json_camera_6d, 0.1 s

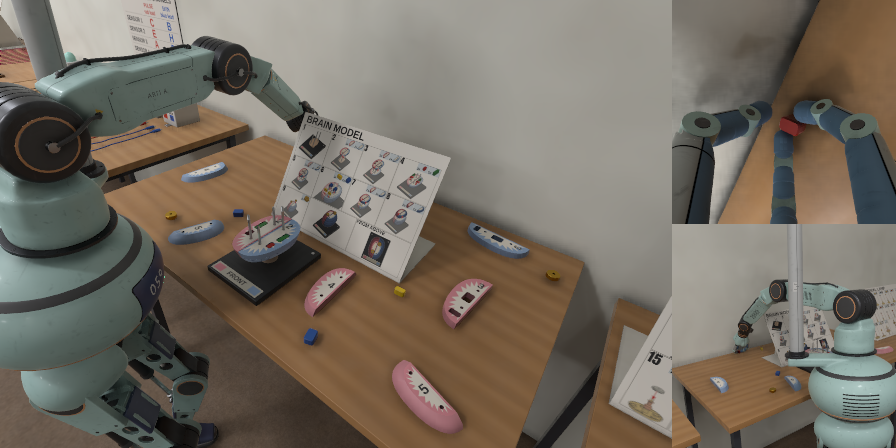R -5 -219 1300, 41 41 82, -59 80 -10, 22, tips 0 -20 147, 16 9 148, -16 9 148. Base. Camera 598, 4 -81 -58
{"arm": {"position": [-0.005, -0.219, 1.300], "rotation": [0.696, 0.441, -0.567, -0.591, 0.800, -0.103], "gripper": 0.022, "thumb": [0.000, -0.020, 0.147], "index": [0.016, 0.009, 0.148], "middle": [-0.016, 0.009, 0.148]}, "base": [0.000, 0.000, 0.000]}

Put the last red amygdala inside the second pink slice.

{"arm": {"position": [-0.005, -0.218, 1.300], "rotation": [0.696, 0.441, -0.567, -0.591, 0.800, -0.102], "gripper": 0.017, "thumb": [0.000, -0.020, 0.146], "index": [0.012, 0.007, 0.148], "middle": [-0.012, 0.007, 0.147]}, "base": [0.000, 0.000, 0.000]}
